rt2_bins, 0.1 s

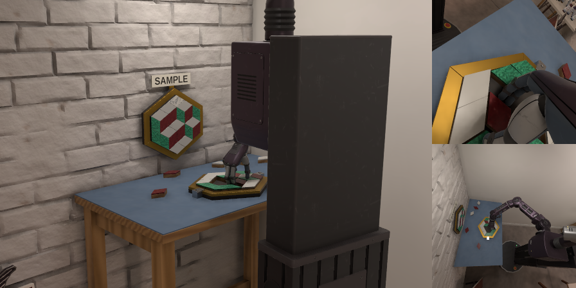R 472 -205 32, 6 -25 -97, -17 95 -26, 49, tips 12 8 105, 20 69 105, 6 70 106, -8 34 54, -18 33 48. Base. Camera -828 720 494, 82 -53 -21, -54 -84 0

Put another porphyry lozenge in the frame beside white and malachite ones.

0 130 125 129 128 128 128 103 128 128 128 128 128 128 128 128 128 128 128 128 128 128 128 128 128 128
